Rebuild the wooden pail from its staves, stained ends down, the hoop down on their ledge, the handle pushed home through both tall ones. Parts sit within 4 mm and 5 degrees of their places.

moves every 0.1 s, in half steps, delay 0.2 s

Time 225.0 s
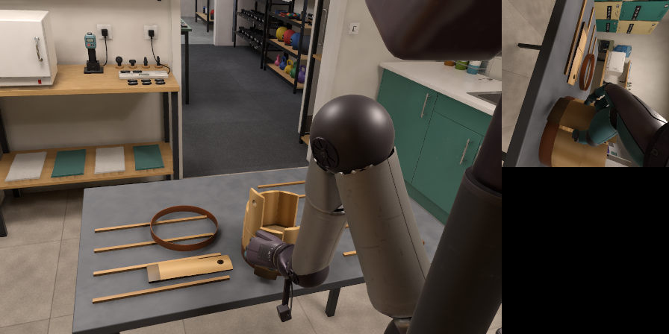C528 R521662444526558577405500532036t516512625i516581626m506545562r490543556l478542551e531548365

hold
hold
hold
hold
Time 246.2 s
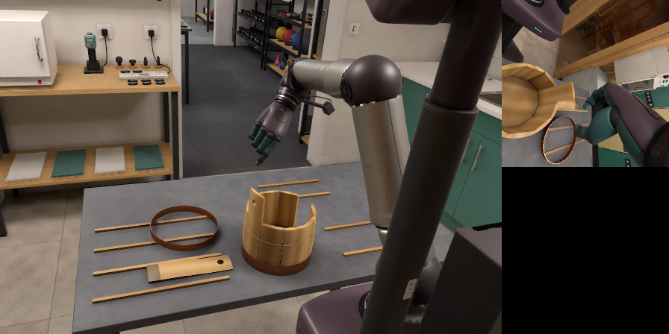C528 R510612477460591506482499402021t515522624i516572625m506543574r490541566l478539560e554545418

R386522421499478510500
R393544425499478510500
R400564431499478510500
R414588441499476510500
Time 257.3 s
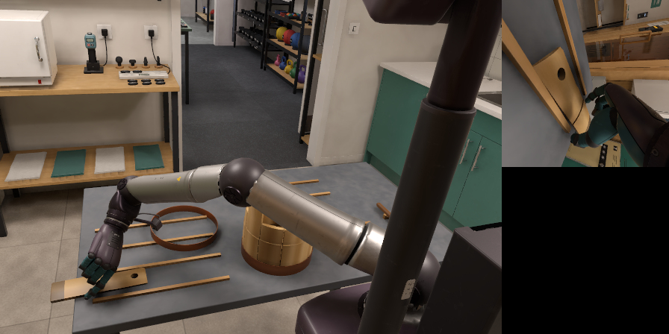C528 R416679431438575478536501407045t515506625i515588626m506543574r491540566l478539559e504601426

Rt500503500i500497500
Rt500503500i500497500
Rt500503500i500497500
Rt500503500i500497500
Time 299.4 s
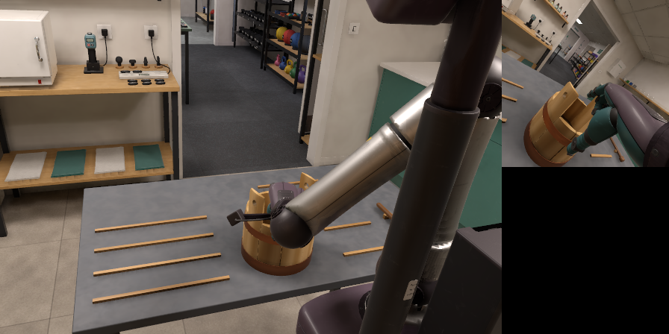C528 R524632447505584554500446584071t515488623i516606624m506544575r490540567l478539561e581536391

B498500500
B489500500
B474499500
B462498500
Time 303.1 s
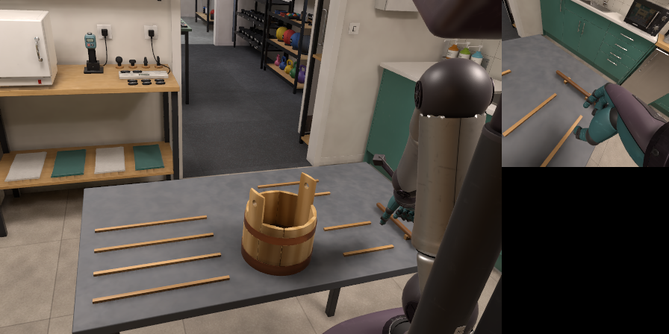C528 R610654480480594527583502555026t515518624i515575626m506544574r490540566l478539559e573540396

R613540518517532504500
R586546512514526503500
R558544507510518502500
R531534502
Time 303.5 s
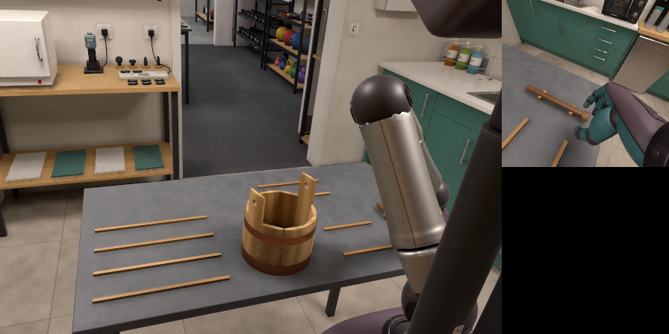C528 R630660484483590540593501538026t515518624i515575626m506544574r491540566l478539559e559554419

hold
hold
R500500498500502500500
hold
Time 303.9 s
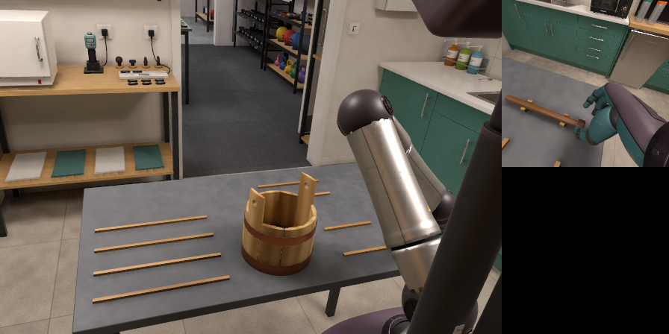C528 R638666485485588544595500531026t515518624i515575626m506544574r491540566l478539559e558563430

hold
hold
R497522497
R493544496502500500500e469558540
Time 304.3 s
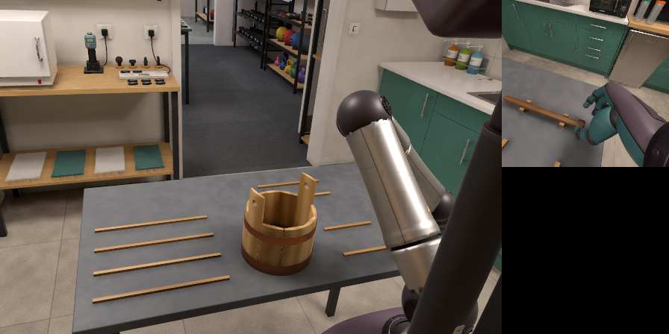C528 R638666485486588544595500530026t515518624i515575626m506544574r491540566l478539559e558563430

R493556496e465574547
R495552497t500505500i500495500
R499536496
R501522496t500505500i500495500
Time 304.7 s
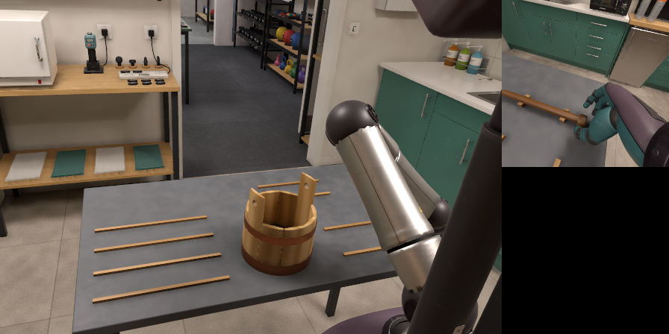C528 R637674485486588545595500530025t515519624i515574626m506544574r491540566l478539559e553573436

Rt500504500i500494500
Rt500504500i500494500
Rt500504500i500494500
Rt500504500i500494500
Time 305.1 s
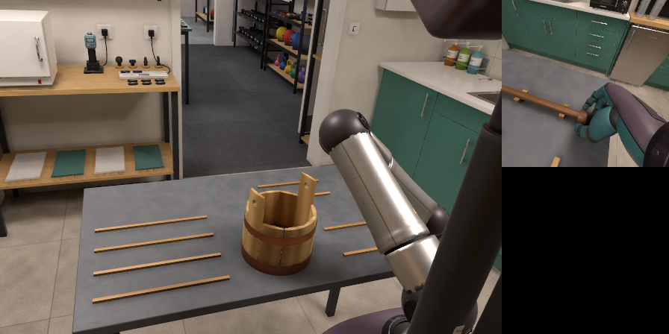C528 R637677485486588545595500530015t515525624i516567626m506544574r491540566l478539559e552576438

Rt500506499i500492498
Rt502521494i503479492m500500498r499500498l500501498
Rt503534486i506467484m500500497r500500497l501500497
Rt504538483i507465482m500500497l501501497
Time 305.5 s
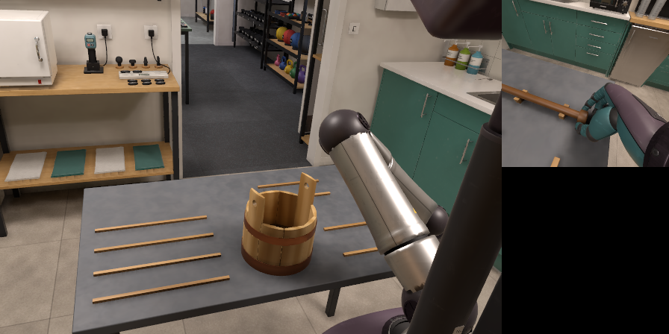C528 R637677485486588545595500530012t515526625i515563625m506544574r490540565l478539559e552576439

Rt504539482i507464481m500500497r500500497l501501497
Rt504538483m500500497r500500497
R500486500500496500500m500500497l500500498
R498462501500490500500m500500497r500500497l500500498
R495444505500480500500
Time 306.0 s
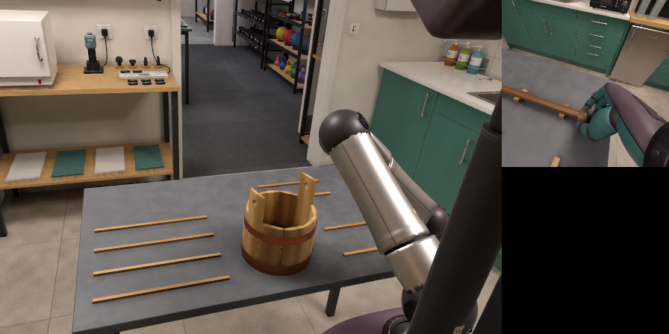C528 R637677485486588545595500530011t515528624i516563625m506544570r490540561l479540555e552576438

R491442512502470500500m500500497r500501497l500501498e535442470
R487448517501462502500e536454478
R483456525501458502500m500500497l500501498
R479458528501454502500r499501499
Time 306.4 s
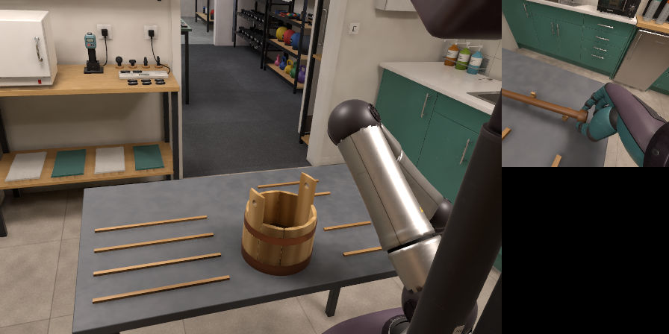C528 R635669486481588543591500541011t514528624i516563625m506544566r490541558l479541552e558567433

R476462529501454502500
R476462529501454502500
R476464531501456502500t506538482m500501499r500501499
R473464532501456502500
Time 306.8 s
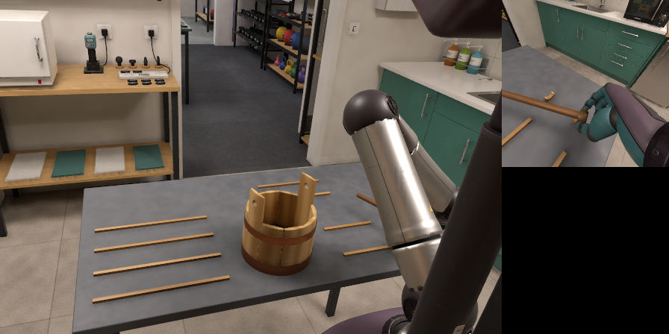C528 R631662491469588537578501563011t514528624i516563625m506544564r490542557l478541551e564562431

R473466532502456500500e524494502
R471468532502454500500e523500508
R471468534501454502500
R471470534500456502500
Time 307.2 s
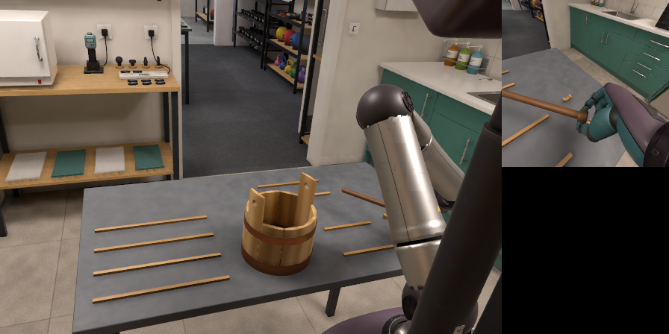C528 R626657496460587528560501580011t514528624i516563625m507545563r490542556l478541551e568560431

R473470534500456502500
R471470534501456502500
R471470534501456502500
R469470533501454502500
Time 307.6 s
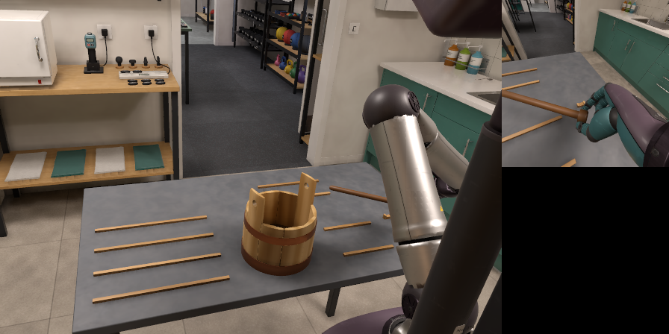C528 R622653501454587519541502591011t514528624i516563625m507545563r490542556l478541551e571560433

R469470533501454502500
R469470533501456502500
R468470535501456502500
R468470535501456502500
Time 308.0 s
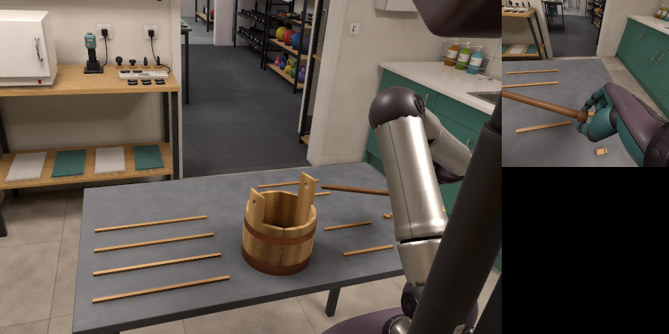C528 R616648507450586505512501599011t514528624i516563625m507545563r490542556l478541551e576563436

R466470535501456502500
R467470533501456502500
R465470532500456502500
R465470532501456502500
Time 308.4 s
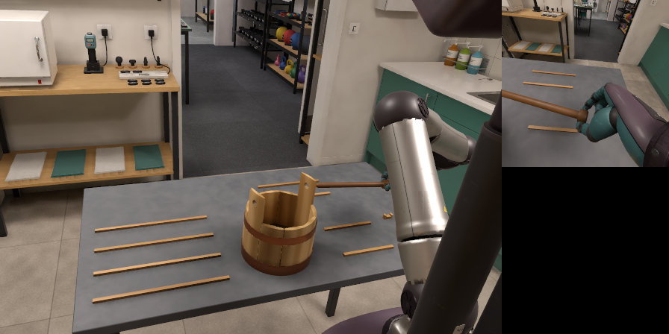C528 R610643513449586493487501599011t514528624i516563625m507545563r490542556l478541551e580566440

R463472530501456502500
R462472529501456502500t507538483i507464482r500501499
R460472527501454502500
R456474520500460502500
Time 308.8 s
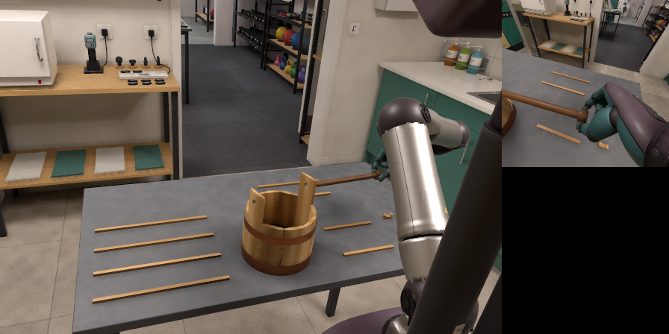C528 R605638518452586480463501593011t514528624i516563625m507545563r490542556l478541551e584571444

R453478507500470502500
R460486496500482502500
R473490493
hold
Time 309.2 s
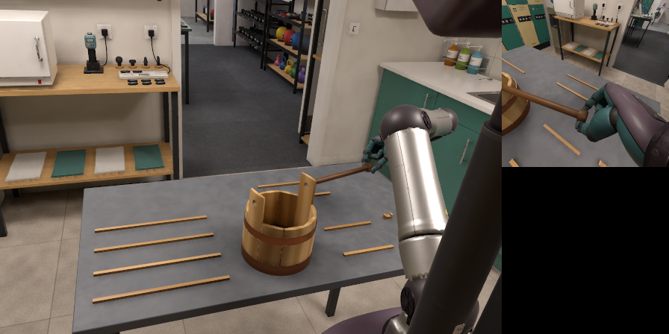C528 R598635521457585470444500583011t516528624i515563625m507545563r490543556l478541551e585574446

hold
hold
hold
hold
hold
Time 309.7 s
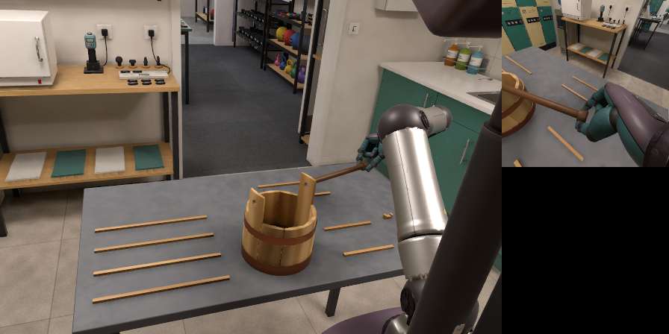C528 R595634520457585469442500581011t516528624i515563625m507545563r490543556l478541551e585574446

R499498496
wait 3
Rt504538482
R497500497500498498500
R493500496502496499500
R489500495502494499500
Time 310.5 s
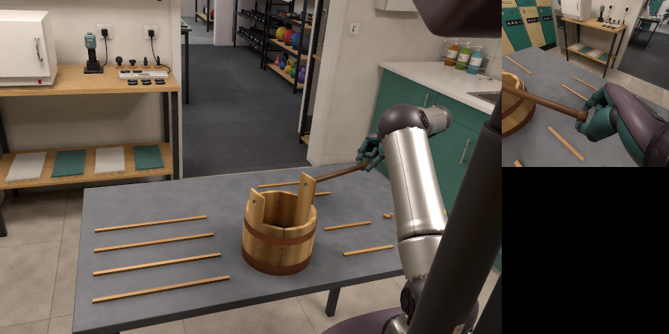C528 R595634520457585469442500581011t516528624i515563625m507545563r490543556l478541551e584574446

R487500493502494499500
R487500493
R488498491
R490498489
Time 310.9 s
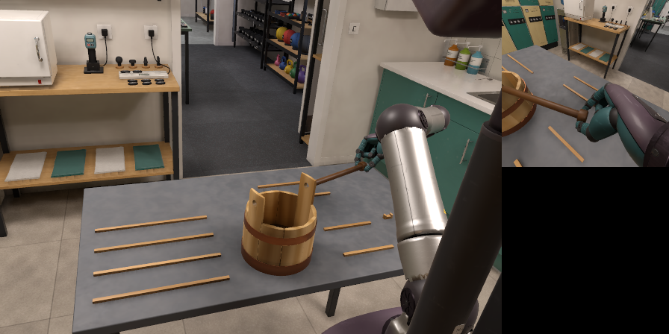C528 R594634519459586469440500580011t516528624i515563625m507545563r490543556l478541551e583573446

R490498489
R490498489
R490498491
R488498491
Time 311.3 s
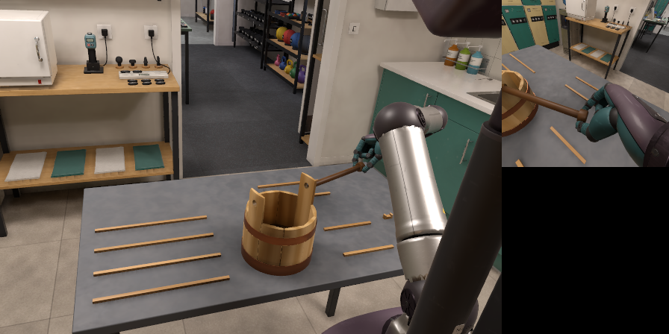C528 R592634518459586469439500579011t516528624i515563625m507545563r490543556l478541551e581572445

R490498489
R494498492
Rt503537483i507463481
R499500498
